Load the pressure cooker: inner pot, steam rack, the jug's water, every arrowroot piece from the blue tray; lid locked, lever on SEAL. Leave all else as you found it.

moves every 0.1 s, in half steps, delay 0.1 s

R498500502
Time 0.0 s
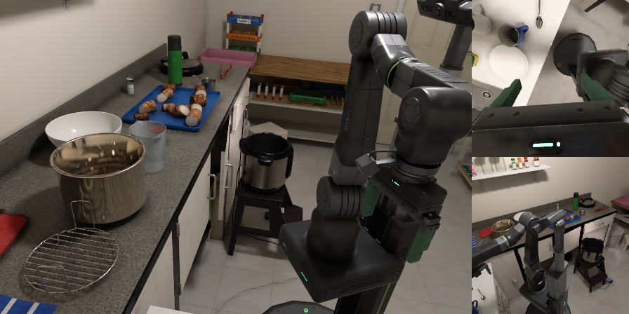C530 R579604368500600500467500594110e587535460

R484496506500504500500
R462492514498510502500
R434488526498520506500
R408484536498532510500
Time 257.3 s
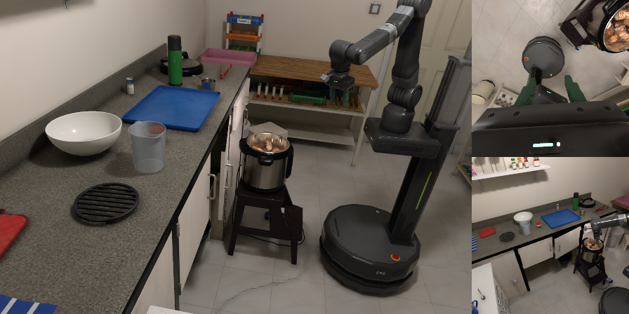C530 R623630605519597516438500578052e686531637

B484442500
B485447500
B487452500
B488456500
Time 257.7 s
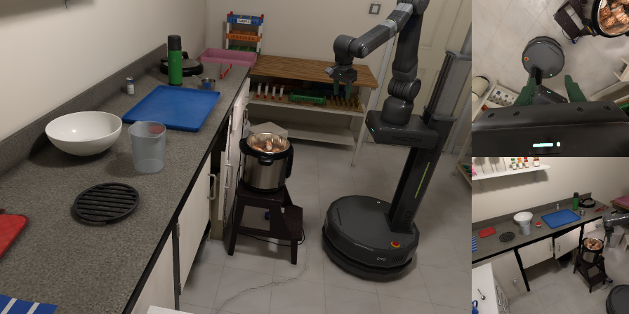C530 R632630629519597515438500578052e695531660

B489461500
B491468500
B493474500
B495480500
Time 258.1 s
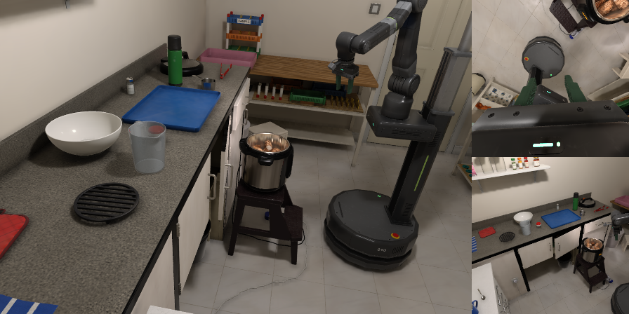C530 R638630645519597515438500578052e701531675

B496487500
B498494500
B500496500
B503491500
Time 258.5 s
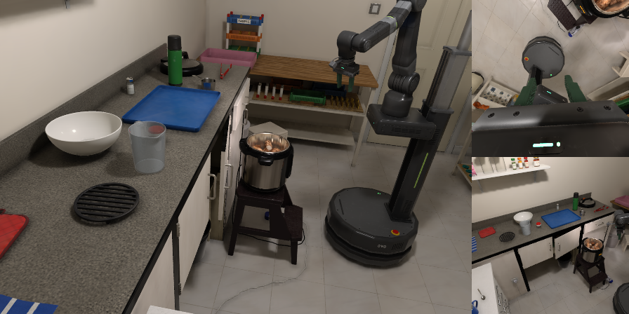C530 R640630650519597515438500578052e702531678

B505482500
B508473500
B510465500
B512457500
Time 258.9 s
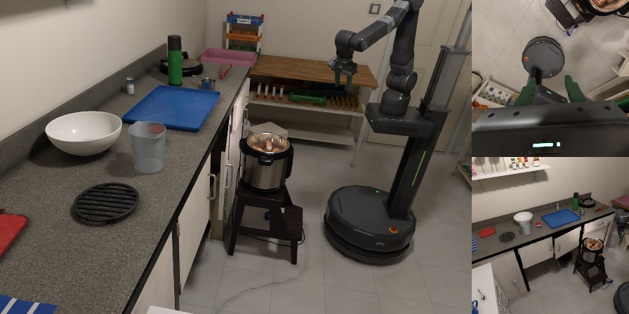C530 R639630659519597516438500578052e700531690

B514451500
B516446500
B517442500
B518438501
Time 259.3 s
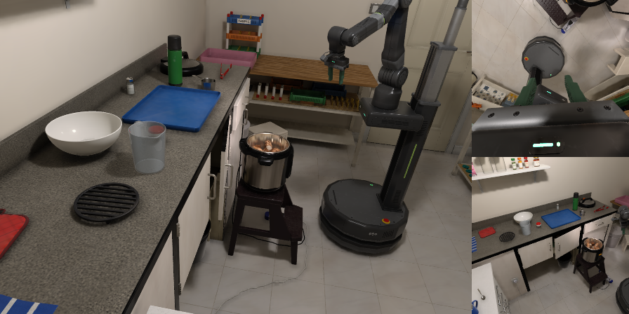C530 R634630682519597516438500578052e696531714

B518436501
B519435500
B519435500
B518436500
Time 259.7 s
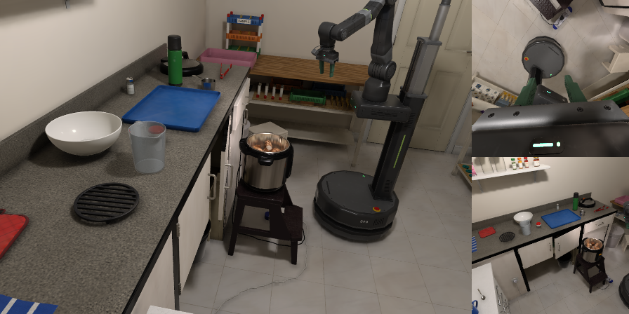C530 R629630711519597516437500578052e690531744

B517439500
B516444500
R502500500 B515449501
B513455501
